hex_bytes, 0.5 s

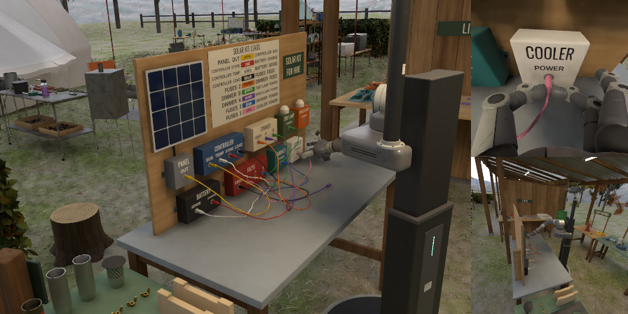R 333 798 2271, -72 37 59, 63 0 78, 5, tips 0 -17 158, 30 94 176, 0 12 161, -30 95 176. Base. Camera 851, -1 33 94, 100 4 0

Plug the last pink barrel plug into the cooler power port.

8197F5842800800800FFF8008008008008008008008008008008008007FB8007FB
